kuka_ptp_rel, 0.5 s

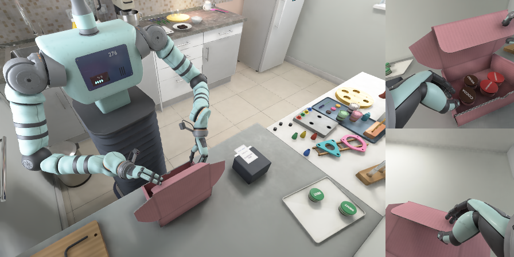R joints 10 27 -44 106 -75 -36 138, 466 -66 186, 77 51 -38, 51 -15 85, 29, tips 13 19 104, 18 60 105, 3 60 104. L joints 22 37 -35 107 57 -67 74, 442 107 98, -11 -52 -85, -99 3 10, 12, tips 13 -27 104, 18 -52 105, 4 -51 105. Torso joints 379. Base. Camera 797 -199 775, -53 46 -71, 65 76 0

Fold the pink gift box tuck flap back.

R: PTP_REL {A1 2.34, A2 4.49, A3 0.81, A4 15.71, A5 48.50, A6 -11.04, A7 -29.99}
R: GRIP(28.9)
R: SET_middle({middle_x 0.6, middle_y 1.4, middle_z 1.9})
L: PTP_REL {A1 -0.02, A2 0.00, A3 0.00, A4 -0.07, A5 0.00, A6 0.08, A7 -0.08}
L: GRIP(14.9)
L: SET_middle({middle_x -0.3, middle_y -1.6, middle_z 0.2})
